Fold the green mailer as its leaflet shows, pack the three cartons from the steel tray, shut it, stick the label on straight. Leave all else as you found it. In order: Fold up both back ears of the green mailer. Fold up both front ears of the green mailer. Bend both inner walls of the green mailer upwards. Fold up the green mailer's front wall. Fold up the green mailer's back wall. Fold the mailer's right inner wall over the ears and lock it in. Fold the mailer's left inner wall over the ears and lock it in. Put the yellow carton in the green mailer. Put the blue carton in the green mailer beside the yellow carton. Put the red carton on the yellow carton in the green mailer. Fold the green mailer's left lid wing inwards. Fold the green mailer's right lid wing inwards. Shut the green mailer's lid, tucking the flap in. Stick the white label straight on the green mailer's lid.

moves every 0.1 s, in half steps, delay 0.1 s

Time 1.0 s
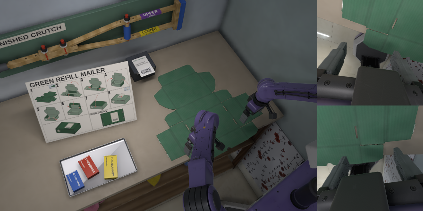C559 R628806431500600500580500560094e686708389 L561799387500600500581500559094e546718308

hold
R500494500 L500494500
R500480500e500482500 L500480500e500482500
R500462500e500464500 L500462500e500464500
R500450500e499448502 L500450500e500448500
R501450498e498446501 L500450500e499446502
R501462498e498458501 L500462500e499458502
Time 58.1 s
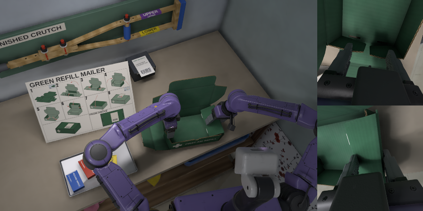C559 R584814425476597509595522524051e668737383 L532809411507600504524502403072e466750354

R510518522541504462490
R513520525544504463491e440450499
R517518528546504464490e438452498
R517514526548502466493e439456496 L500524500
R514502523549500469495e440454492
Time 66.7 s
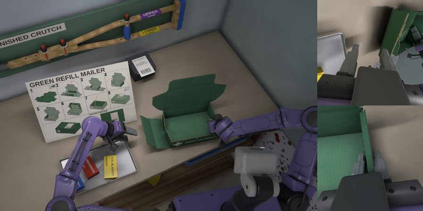C559 R588821431497578562596484525020e654726383 L492809401567572519569430519046e441762309

L556530529502502486500
L582542541504504480500e507510559
L591538544506504479500e509512559
L595516539506502479500
L595490533506500481507
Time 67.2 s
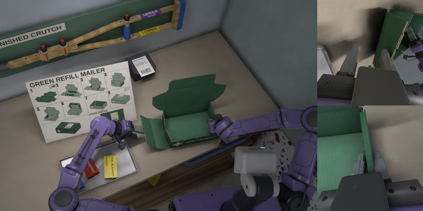C559 R588821431497578562596484525020e654726383 L506815408575564519562423516046e443763318

L592470528505500485500
L588464526504500487518
L580470524502500494500
L575476522499498504508
L570484519495500517500
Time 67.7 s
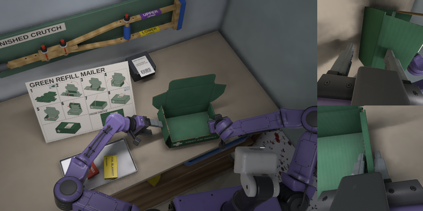C559 R588821431497578562596484525020e654726383 L522810412579558520556418514074e445761326

L564492517491500529496
L556500515490500539500
L548510514488498547489e549432567
L538516513489498551500e554432564
L530522511488498553500
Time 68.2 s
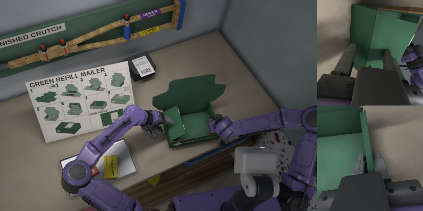C559 R588821431497578562596484525020e654726383 L533809415562576516574436519059e453750338

L522524511492496554500
L516526509495496553500
L508524509501494552500
L502522509505494554494
L497520510509492553500
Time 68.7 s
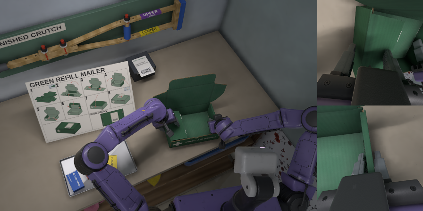C559 R588821431498578562596484524020e653726383 L536813416532593515591465523053e466736348

L493516510513492554495e580434524
L491514510516494551500
L488512511519496549495
L486510511520498550500
L484508512523500549495
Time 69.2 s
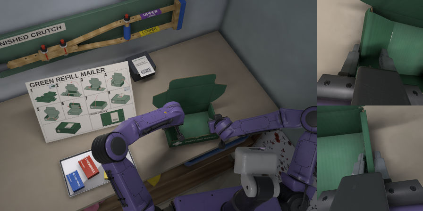C559 R588821431498578563596483524020e653726383 L535815417498597526597495524043e482724352

L484506510525500547500
L484504512528502546495e589462504
L482502511528504546496
L484500510527506543500
L487500509519504533500
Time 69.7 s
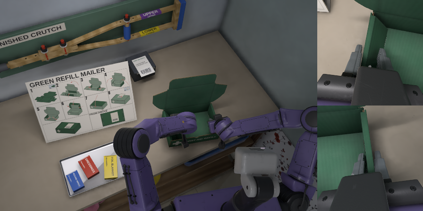C559 R588821431498578563596483523020e653726383 L532815419470585543595521524035e499716352

L491500508511504520500
hold
L494502505501500504465
hold
R501514502
